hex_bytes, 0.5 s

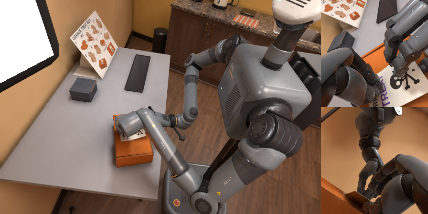R -1 694 508, -87 45 -20, -44 -89 -11, 23, tips 17 24 123, 25 64 125, 6 64 125, -14 64 121. L -72 710 494, -1 100 1, 39 1 -92, 0, tips 14 -44 121, 24 -48 123, 6 -50 123, -13 -52 121. Base. Camera 804, 9 73 68, 99 -12 0

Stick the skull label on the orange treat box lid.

80178B7178157FC806D05801838807800800800800800800800800800800800800800800800FF5800800800800800800800800800800800800800800800
